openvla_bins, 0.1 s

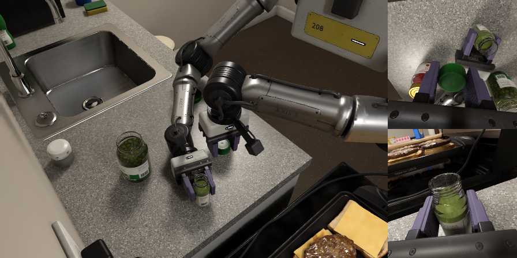R 19 150 791, 34 69 -64, -94 27 -21, 42. L 65 37 739, 3 67 74, -93 29 -23, 38. Base. Camera 740, -3 -67 -74

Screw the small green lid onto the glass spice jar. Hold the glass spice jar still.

128 128 128 128 128 128 87 117 137 122 127 106 105 0 128 128 128
